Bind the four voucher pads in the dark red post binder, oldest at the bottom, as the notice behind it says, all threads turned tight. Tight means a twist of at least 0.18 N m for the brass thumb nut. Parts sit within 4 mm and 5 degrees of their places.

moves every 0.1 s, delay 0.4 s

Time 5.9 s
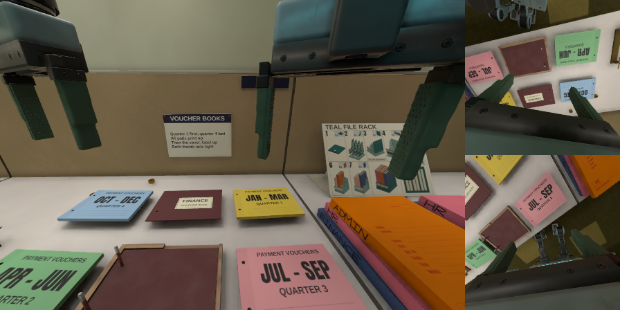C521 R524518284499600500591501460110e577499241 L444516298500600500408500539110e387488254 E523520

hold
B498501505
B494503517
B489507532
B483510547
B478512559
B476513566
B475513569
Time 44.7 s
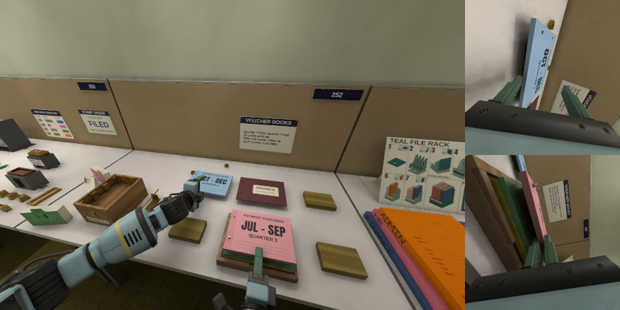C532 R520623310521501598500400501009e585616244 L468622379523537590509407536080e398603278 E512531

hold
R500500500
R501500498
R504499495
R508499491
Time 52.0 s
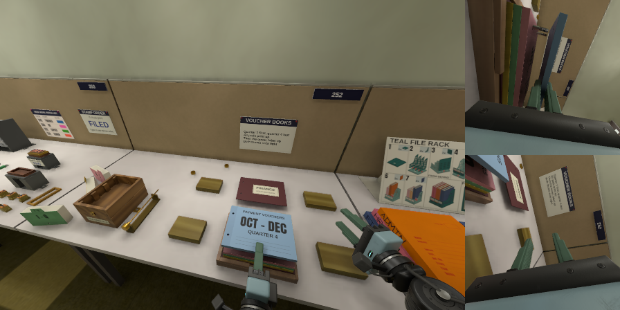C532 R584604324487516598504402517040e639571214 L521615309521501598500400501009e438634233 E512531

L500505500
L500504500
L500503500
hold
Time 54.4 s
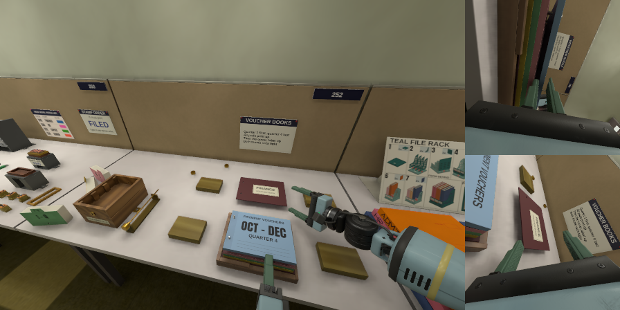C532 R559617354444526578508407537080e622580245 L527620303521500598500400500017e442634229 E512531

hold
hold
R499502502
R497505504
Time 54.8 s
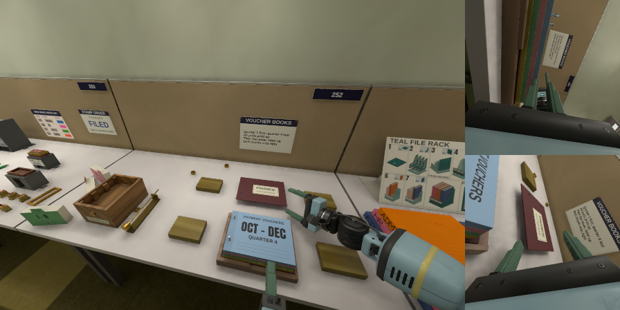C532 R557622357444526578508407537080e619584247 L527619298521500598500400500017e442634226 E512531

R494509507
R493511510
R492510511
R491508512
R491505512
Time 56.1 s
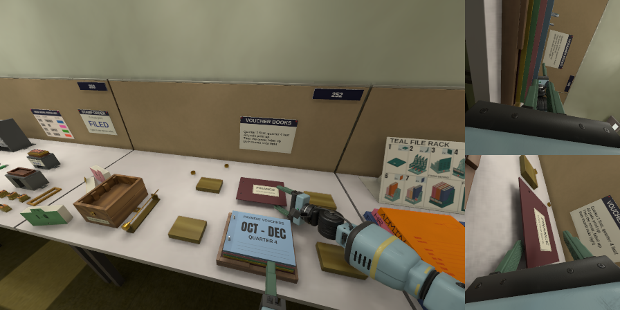C532 R549629368444526578508407537080e606590256 L527619298521500598500400500017e442634226 E512531

Le497500513
Le494499529
L500499501e494497537
Le496495539
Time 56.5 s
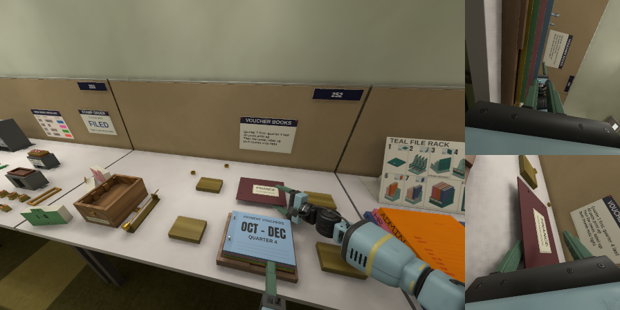C532 R548629370444526578508407537080e604590257 L527619298521500598500400500017e442634226 E512531

Le497492539
Le499490538
Le501489537
Le503487536
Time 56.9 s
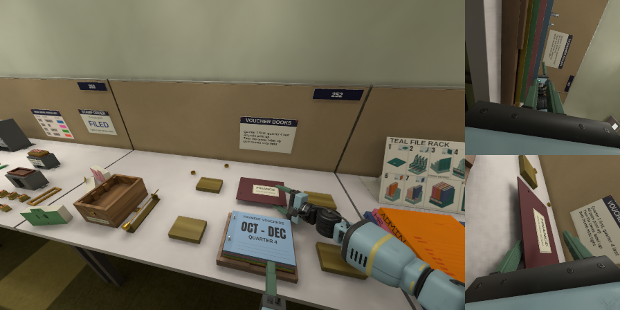C532 R548629369444526578508407537080e604590257 L527619298521500598500400500017e440633236 E512531

L501499500e505485536
Le507483534
Le508482532
Le510481531
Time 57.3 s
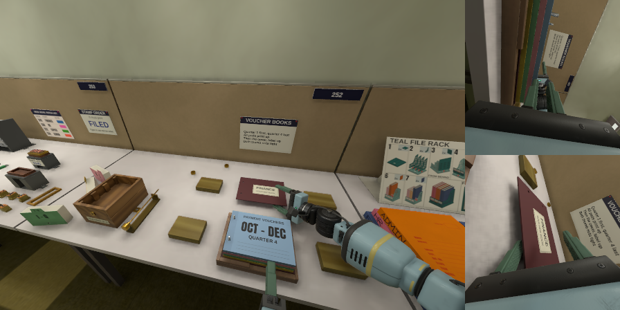C532 R548629369444526578508407537080e604590257 L527619298521500598500400500017e439629253 E512531

Le512479529
R500501500500500500460 L501500500500500499523e513478527
R500500500500500500460 L497499502499499499500e506485518
R500499500500500500460 L491499503498498499500e495497505
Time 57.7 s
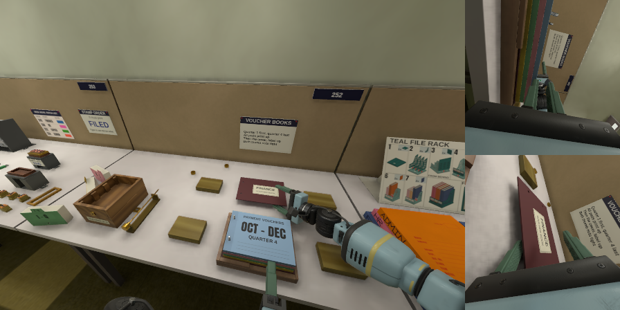C532 R548629370444526578508407537080e604590257 L527619298522500598500400500017e442622268 E512531

R500497500500500500460 L481498505496497498500
R499497499500500500460 L470497507494496496500
R499496499500500500469 L461495511493494495500
R499495498 L453495513491492494500e463497502
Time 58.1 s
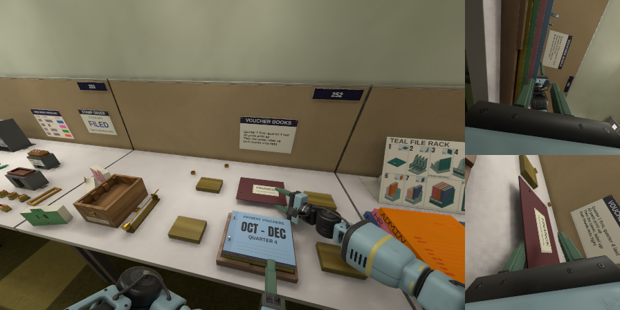C532 R548629369444526578508407537053e604590257 L526619298521501598500400501040e446614279 E512531

R499496497 L450495513491491494500e461495502
R499499495 L449494513491491494500e459494500
R500496494500499500500 L449494513490491494500e457492498
R501493494503499500500 L449494513490491493500e457489496
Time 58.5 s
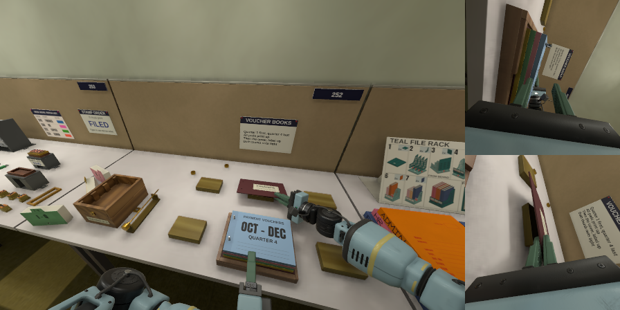C532 R548626370444526579508407536004e605589257 L512617302514509599493401510040e436614279 E512531

R502490496507500499500 L454495514490491493500e461489496
R504486496511501498500 L461496515490491493500e468489496
R506485494514501497500 L470497516489490493500
R507483493516501497500 L479498518489490493500
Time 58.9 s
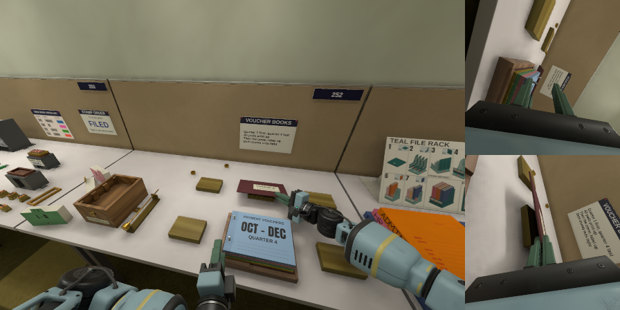C532 R548626368444525579507407535004e606588256 L489615308502524597482405524040e418611279 E512531

R508487488514500498500 L486500518488490493500
R508488481513500498500 L490500519488489492500
R507490471510501498500 L492500519487489492500
R502493462507501500500 L493500518487490492500
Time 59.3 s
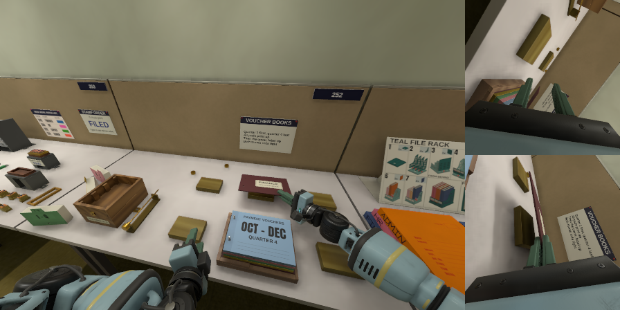C532 R550620366445514583503402519004e608594251 L474613315492540592467412535040e404607278 E512531

R497495455504500500500 L493499518488490492500e504492511
R490498450 L493500518488489492500e498477521
R487498448 L493499519488489492500e498476520
R486499448 L493499518487489492500e501486512
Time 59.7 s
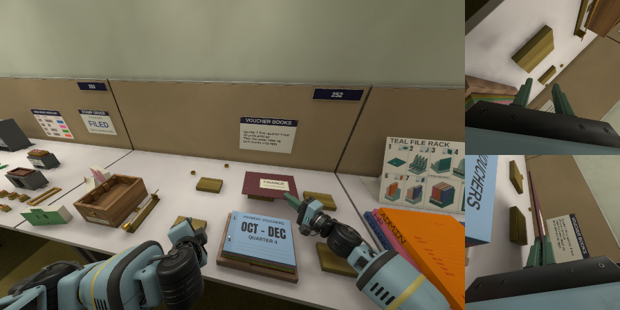C532 R553615355447502584499400503004e609604239 L469614324484558580451425545040e404606278 E512531

R485500450 L494499517487490491500e504493508
R484500451 L494499518488490491500e505494507
R482501457 L494499518488490492500e506493508
R480501464 L494499518487489492500e505490509
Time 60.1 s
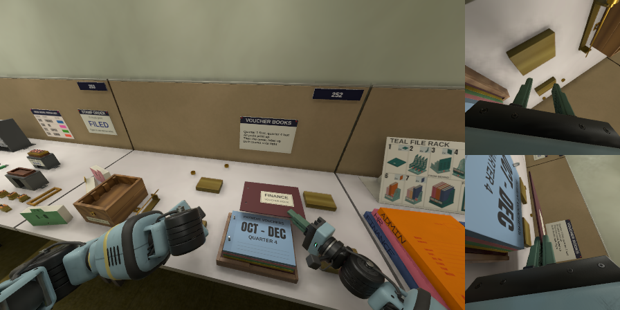C532 R549615333447501585499400501004e616608222 L466613332480573565435440548040e405599285 E512531

R480502473 L494499518487489492500e502484511
R482503482 L495498518488490492500e499480513
R486503490 L495498517488490492500e498478513
R490501494 L495498517488490492500e499477512
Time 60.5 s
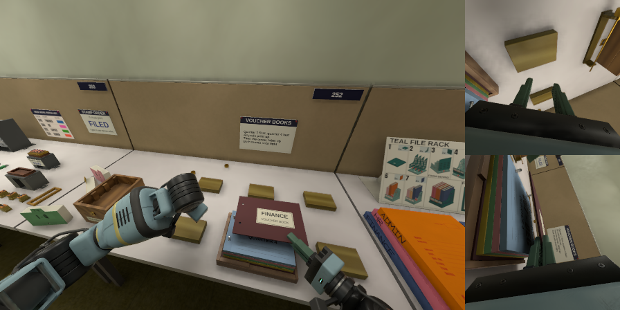C532 R542615313446501584499400501004e617610206 L464613340482587546421459546040e407596289 E512531

R494500497501500501500 L495497518488489492500e501477511
L495498518488489492500e503480510
R500500500 L496498516489491492500e504483509
L496498514490492493500e504484508
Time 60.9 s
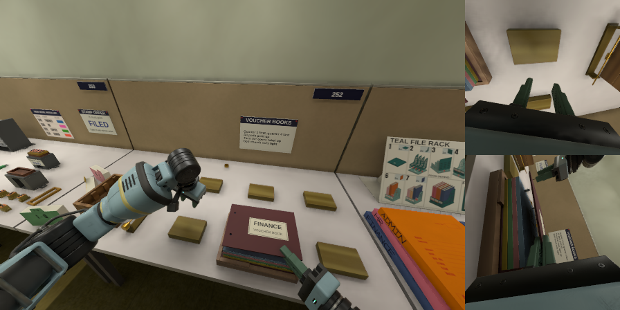C532 R535616306446501584499400501004e615613201 L461612347487596526411477539040e407587294 E512531

L498498510493494495500e504486506
L499498506495496497500e503490504
L499499504498498498500e501494502
hold
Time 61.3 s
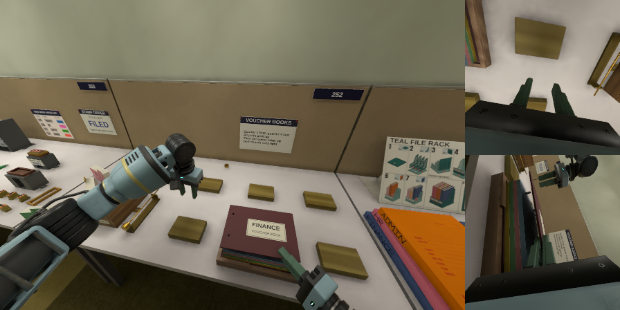C532 R534616305446501584500400501004e613614200 L459611355496600507404494527040e408578299 E512531

R500499500502500501500 L499500500500500500500
hold
hold
hold
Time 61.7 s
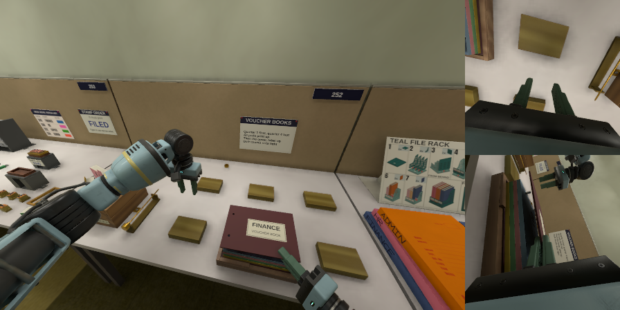C532 R534617306446501584500400501004e613615200 L459611358500600500402500522040e410574301 E512531

hold
hold
R499498500
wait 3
R500501501500500500500
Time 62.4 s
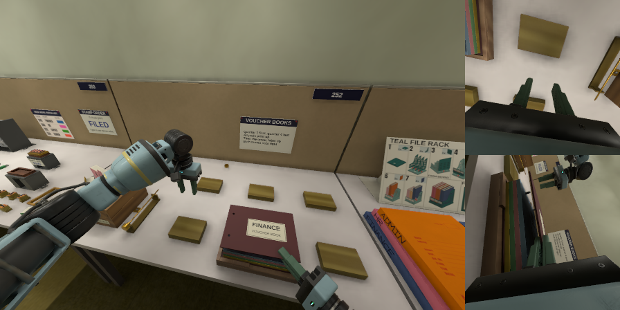C532 R534617306446500584500400500004e612615199 L459611358500600500402500522040e410574301 E512531

R500503501500501500500
R500504501e501500502
R500504501500501499500e502499503
R501502501500501498500e502498502
R500501500500500498500e503498502
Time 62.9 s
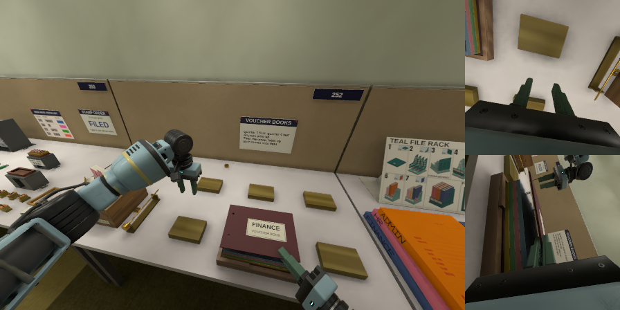C532 R534617306446500584500400500004e612615200 L459611358500600500402500522040e410574301 E512531

R500501499500500498500e502498502 L500500500
R499500500e501499502
R499499500501500499500e499500500
R500500500e498502498
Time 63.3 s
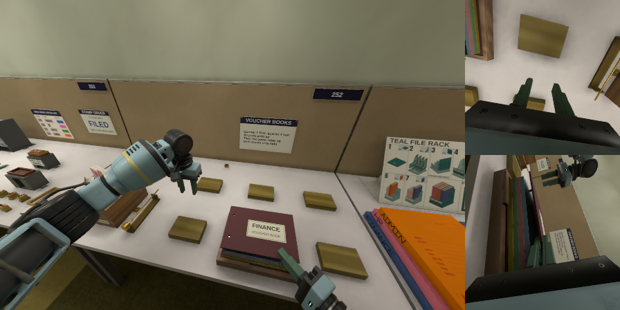C532 R534619306448502585498400501004e614614201 L459611358500600500402500522040e410574301 E512531

Re498502498
hold
R500499500500500500510
R500499500500500501509
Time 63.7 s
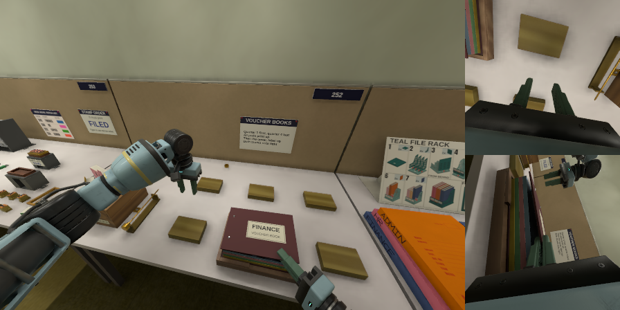C532 R534620306448504585495400502004e615613202 L459611358500600500402500522040e410574301 E512531

R500500500
hold
hold
R500500500
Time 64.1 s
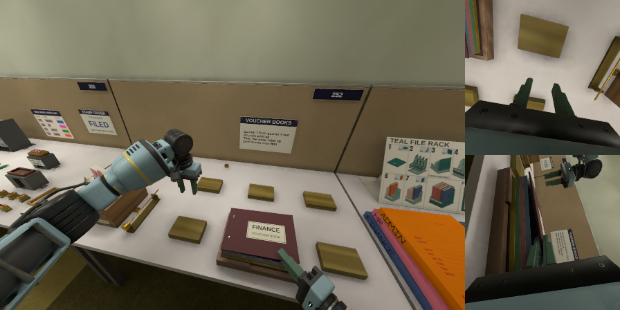C532 R534619306448504585494400502012e615612203 L459611358500600500402500522040e410574301 E512531

R501499499
R504499497
R507499494
R511499491
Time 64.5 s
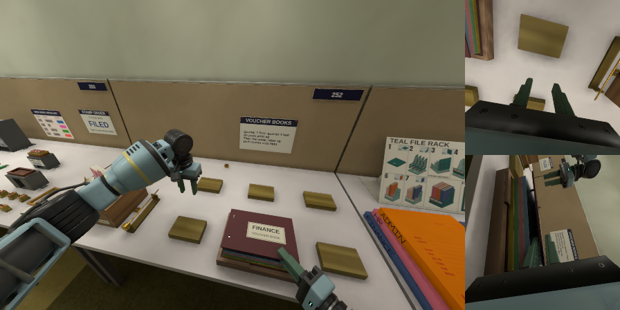C532 R534619306448504585495400502012e615613202 L459611358500600500402500522040e410574301 E512531

R514498490
R515499489
R515499489
R514500489
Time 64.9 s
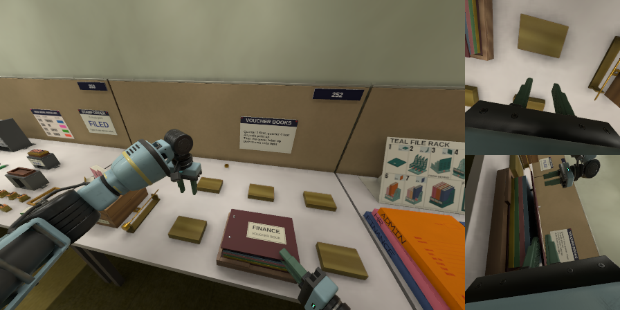C532 R535619305448504585495400502013e616612200 L459611358500600500402500522040e410574301 E512531

R514499489
R514498487
R512497487
R509498489500500499500
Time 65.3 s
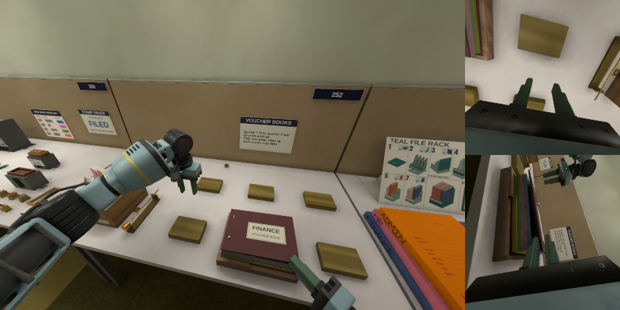C532 R542619300448504585496400502013e618610193 L459611358500600500402500522040e410574301 E512531

R506498492
hold
R500500499
hold
